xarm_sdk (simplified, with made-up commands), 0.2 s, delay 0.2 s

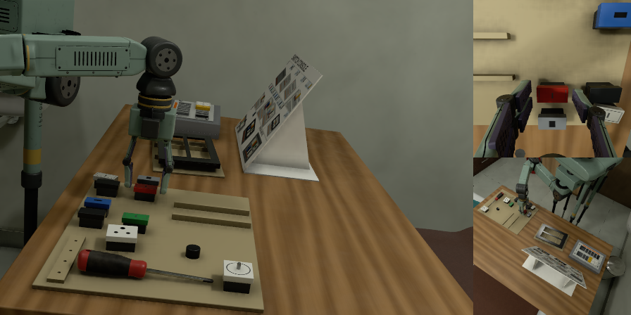R 534 -126 49, 0 0 -100, -96 -29 0, 58. Base. Camera 939 -1144 454, -21 93 -29, 96 26 14
arm.set_servo_cartesian([534.3, -125.8, 49.2, -180.0, -0.2, -73.0])
arm.set_gripper_position(411)
base.move(0.0, 0.0, 0.0)

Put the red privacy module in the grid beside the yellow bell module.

arm.set_servo_cartesian([534.3, -125.8, 50.2, -179.9, -0.3, -73.0])
arm.set_gripper_position(234)
base.move(-0.1, 0.1, 0.0)
